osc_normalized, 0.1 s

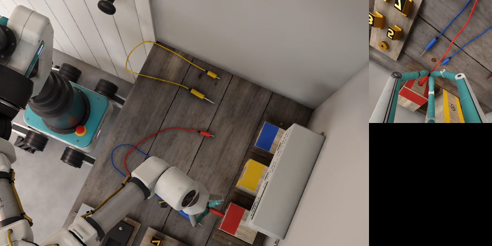R 653 -146 83, 31 2 -95, -7 100 0, 5, tips 0 -12 198, 5 4 198, -5 6 197. Base. Camera 610 -214 1508, -8 18 -98, 92 40 0

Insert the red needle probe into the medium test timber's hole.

[-0.017, -0.003, 0.000, 0.000, 0.000, 0.000, 0.65, 0.000, -0.011, -0.001, 0.011, 0.007, 0.000, -0.009, 0.003, 0.001, 0.000, 0.000, 0.000]
